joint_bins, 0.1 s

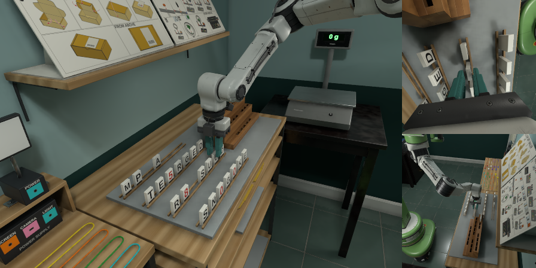R joints 55 84 -128 116 65 -60 -13, 752 -60 64, 0 0 -100, -99 12 0, 21. Torso joints 550. Base. Camera 511 656 520, 33 -83 -46, -94 -35 -4

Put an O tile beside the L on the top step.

128 127 127 127 127 128 128 57 128 128 128 128
